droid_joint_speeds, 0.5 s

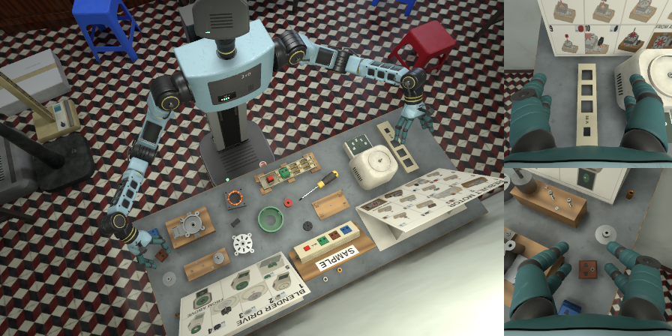R joints 10 36 29 83 61 -84 38, 518 -498 870, 60 30 -74, 45 -89 0, 52, tips 19 -34 131, 19 34 131, -19 34 131, -19 -34 131. L joints 2 52 33 88 -117 77 -113, 498 592 957, 67 -1 -74, -2 -100 0, 112, tips 19 66 131, 19 -66 131, -19 -66 131, -19 66 131. Torso joints 673. Base. Camera 736 -203 2043, -32 13 -94, 41 91 -1

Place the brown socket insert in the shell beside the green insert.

[-0.02, -0.03, 0.00, -0.05, -0.01, 0.05, -0.06, 0.54, 0.000, 0.000, 0.000, 0.000, 0.000, 0.000, 0.000, 0.000, 0.000, 0.000, 0.000, 0.000, 0.00, 0.00, 0.00, 0.00, 0.00, 0.00, 0.00, 0.00, 0.000, 0.000, 0.000, 0.000, 0.000, 0.000, 0.000, 0.000, 0.000, 0.000, 0.000, 0.000, 0.000, 0.000, 0.000, 0.000]
